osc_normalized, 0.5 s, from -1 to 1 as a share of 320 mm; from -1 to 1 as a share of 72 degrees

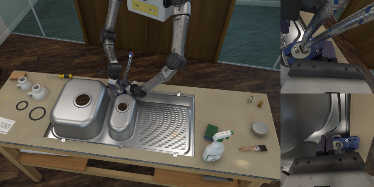R 508 -11 56, 24 -11 -96, -91 -37 -19, 2. L 411 31 28, -25 -91 -33, -96 21 16, 0. Base. Camera 1259 774 1273, -52 -37 -77, -55 83 -3

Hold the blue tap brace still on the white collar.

[0.032, 0.003, 0.006, -0.059, 0.123, 0.001, 0.99, 0.000, 0.000, 0.000, 0.000, 0.000, 0.000, 0.99, 0.000, 0.000, 0.000]
